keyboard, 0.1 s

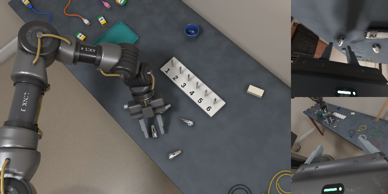R 40 715 -291, 0 50 86, 100 -5 3, 110. L -91 1010 251, 17 71 -69, 97 0 24, 42. Camera 1038, -11 93 34, 99 12 0

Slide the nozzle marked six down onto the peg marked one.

L> f2 s1
